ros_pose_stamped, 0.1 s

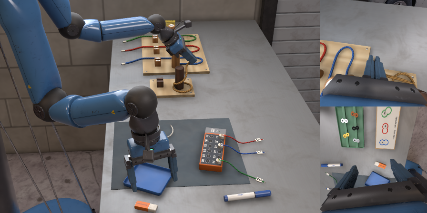R 367 -511 996, 10 -10 -99, -99 -4 -10, 94. L 691 238 932, 67 -2 -74, -16 -98 -12, 6. Base. Camera 190 -1369 1769, 19 82 -54, 97 -23 -1
right_pose: {position: {x: 0.3667, y: -0.5114, z: 0.9957}, orientation: {x: 0.717, y: -0.693, z: 0.069, w: 0.000}}
right_gripper: {position: 0.0940}
left_pose: {position: {x: 0.6910, y: 0.2384, z: 0.9321}, orientation: {x: -0.928, y: 0.096, z: -0.359, w: 0.027}}
left_gripper: {position: 0.0061}
base: {forward: 0.0000, left: 0.0000, turn_left: 0.000}

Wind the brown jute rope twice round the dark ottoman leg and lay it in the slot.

right_pose: {position: {x: 0.3666, y: -0.5116, z: 0.9957}, orientation: {x: 0.717, y: -0.693, z: 0.070, w: 0.000}}
left_pose: {position: {x: 0.6411, y: 0.2588, z: 0.9309}, orientation: {x: -0.935, y: 0.051, z: -0.350, w: 0.030}}
left_gripper: {position: 0.0000}
base: {forward: 0.0001, left: -0.0001, turn_left: 0.000}
